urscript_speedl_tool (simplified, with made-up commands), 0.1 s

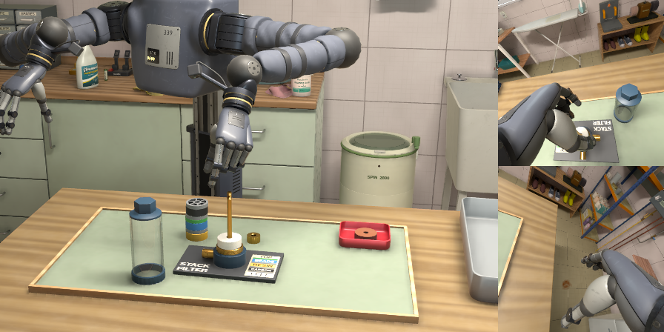R -508 451 1605, 0 100 0, -58 0 -81, 96, tips 15 -12 123, 21 106 124, 4 106 125, -13 107 122, -28 104 102. L -76 483 1352, -36 93 -2, -16 -3 99, 41, tips 15 -8 125, 15 -86 125, 6 -43 74, -10 -40 66, -22 -39 59. Base. Camera 693, 0 33 95, 100 0 0

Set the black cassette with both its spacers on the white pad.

right: speedl(in_tool([0.000, 0.000, 0.000, 0.00, 0.00, 0.00]), a=5)
right: rq_move(0)
right: set_thumb([0.000, 0.000, 0.000])
right: set_index([0.000, 0.000, 0.000])
right: set_middle([0.000, 0.000, 0.000])
right: set_ring([0.000, 0.000, 0.000])
right: set_little([0.000, 0.000, 0.000])
left: speedl(in_tool([0.093, 0.152, 0.092, -0.02, 0.09, 0.26]), a=5)
left: rq_move(146)
left: set_thumb([0.000, 0.000, 0.000])
left: set_index([0.000, 0.000, 0.000])
left: set_middle([0.000, 0.000, 0.000])
left: set_ring([0.000, 0.000, 0.000])
left: set_little([0.000, 0.000, 0.000])
set_base([0.000, 0.000, 0.00])
